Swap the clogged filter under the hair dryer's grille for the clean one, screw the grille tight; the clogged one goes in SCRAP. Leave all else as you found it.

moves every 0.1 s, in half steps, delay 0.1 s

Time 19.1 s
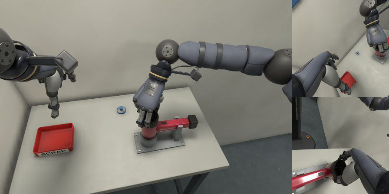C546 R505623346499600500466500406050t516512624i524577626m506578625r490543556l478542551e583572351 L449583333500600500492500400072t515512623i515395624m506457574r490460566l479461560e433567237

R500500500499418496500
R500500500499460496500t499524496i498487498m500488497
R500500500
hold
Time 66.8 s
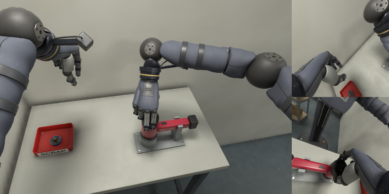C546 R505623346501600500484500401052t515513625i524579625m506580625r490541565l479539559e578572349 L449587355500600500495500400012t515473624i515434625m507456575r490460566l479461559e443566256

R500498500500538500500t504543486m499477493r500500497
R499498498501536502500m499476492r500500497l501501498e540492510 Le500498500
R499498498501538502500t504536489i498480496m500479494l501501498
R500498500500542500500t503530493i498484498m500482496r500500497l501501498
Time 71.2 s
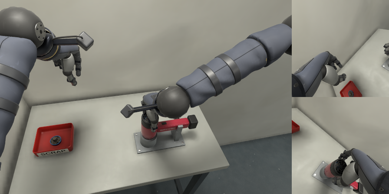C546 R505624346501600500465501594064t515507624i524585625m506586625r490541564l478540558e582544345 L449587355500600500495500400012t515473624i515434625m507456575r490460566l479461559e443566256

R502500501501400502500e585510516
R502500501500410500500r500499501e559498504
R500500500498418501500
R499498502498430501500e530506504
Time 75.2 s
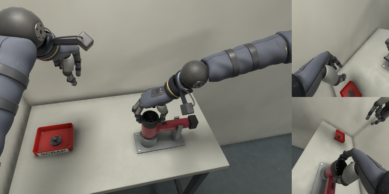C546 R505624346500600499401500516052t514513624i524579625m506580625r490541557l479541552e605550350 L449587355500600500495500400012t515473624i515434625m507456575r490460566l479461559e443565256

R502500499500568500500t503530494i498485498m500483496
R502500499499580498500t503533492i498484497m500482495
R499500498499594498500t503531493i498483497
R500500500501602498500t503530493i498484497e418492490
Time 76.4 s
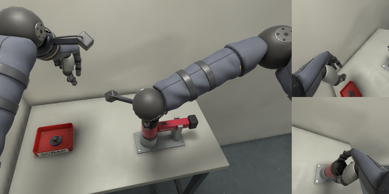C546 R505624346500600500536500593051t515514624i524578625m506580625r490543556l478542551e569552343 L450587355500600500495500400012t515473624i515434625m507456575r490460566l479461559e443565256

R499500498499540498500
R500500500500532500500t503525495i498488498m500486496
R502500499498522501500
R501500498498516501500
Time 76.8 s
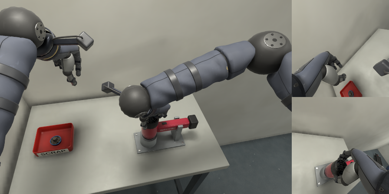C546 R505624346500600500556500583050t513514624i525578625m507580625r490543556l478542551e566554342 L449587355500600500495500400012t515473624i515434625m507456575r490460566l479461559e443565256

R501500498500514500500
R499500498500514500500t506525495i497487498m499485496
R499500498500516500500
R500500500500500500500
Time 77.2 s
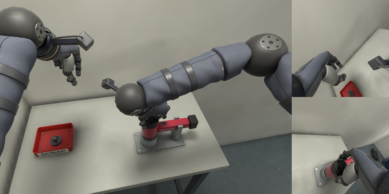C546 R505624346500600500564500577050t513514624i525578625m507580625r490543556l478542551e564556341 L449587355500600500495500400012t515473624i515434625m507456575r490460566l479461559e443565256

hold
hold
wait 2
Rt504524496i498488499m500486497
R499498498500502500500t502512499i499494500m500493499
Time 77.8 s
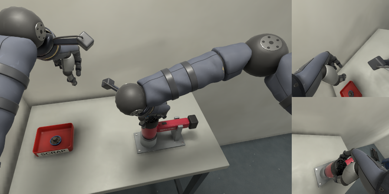C546 R505624346500600500563500578051t515514624i524579626m506580625r490543556l478542551e564556342 L450587355500600500495500400012t515473624i515434625m507456575r490460566l479461559e443565256

Rt500499500i500500499m500500501
R499500498500504500500t500498500i500501500m500501500
Rt500497500i500503500m500502500
Rt501497500i500504500m500503499
R502494499500502500500t501492500i500508500m500508500r500498502l500499502
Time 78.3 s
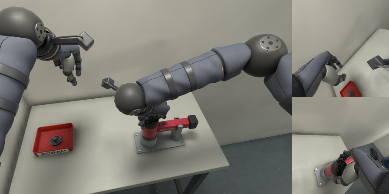C546 R504624346500600500564500577056t514511624i524581625m506583626r490543556l478542551e564556341 L449587355500600500495500400012t515473624i515434625m507456575r490460566l479461559e443565256

R502474499t501485500i500515500m500517500r500499504l501497503
R504450501500496500500t500487500m500513500r500497505l500498505e510454493
R526430497500478500500m500507500r500499506l500499503e541424497
R554418493500460500500t500498500r500500504l500500502e576410504
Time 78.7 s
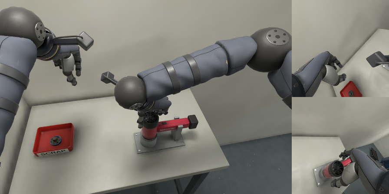C546 R505617346500600500562500579086t515497625i524596626m506598626r490540560l478539555e565552341 L449587355500600500495500400012t515473624i515434625m507456575r490460566l479461559e443565256

R576424491500450500500r500500504l501500502e604414506
R585436491500450500500r500500502e614436508
R570454491500462500500r500500502l500500502e597464506
R548470493500476500500l500500502
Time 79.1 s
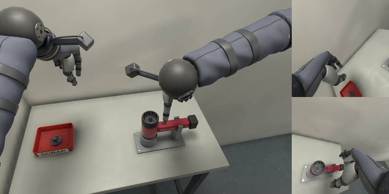C546 R523601344499600500529500596087t515496625i524597625m506598626r490540565l479539558e590533342 L450587355500600500495500400012t515473624i515434625m507456575r490460566l479461559e443565256

R524484497499488498500r500500501
hold
R500500500
hold
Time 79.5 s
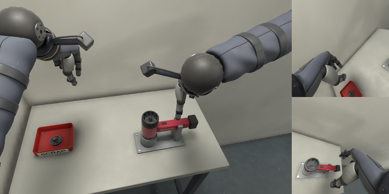C546 R526599344500600500524500597087t515496625i524597625m506598626r490540566l478539559e594532343 L449587355500600500495500400012t515473624i515434625m507456575r490460566l479461559e443565256

hold
hold
hold
R502500499
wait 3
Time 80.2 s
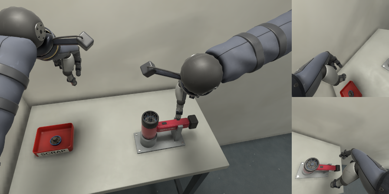C546 R526599344500600500524500597087t515496625i524597625m506598626r490540566l478539559e595532343 L450587355500600500495500400012t515473624i515434625m507456575r490460566l479461559e443565256

hold
hold
hold
hold
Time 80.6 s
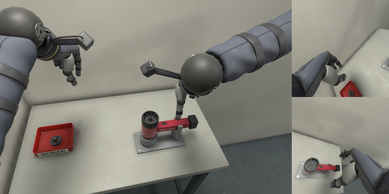C546 R526599344500600500524500597087t515496625i524597625m506598626r490540566l478539559e595532343 L449587355500600500495500400012t515473624i515434625m507456575r490460566l479461559e443565256

hold
hold
hold
hold
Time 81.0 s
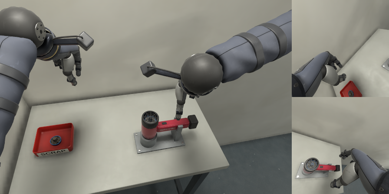C546 R526599344500600500524500597087t515496625i524597625m506598626r490540566l478539559e595532343 L450587355500600500495500400012t515473624i515434625m507456575r490460566l479461559e443565256

done
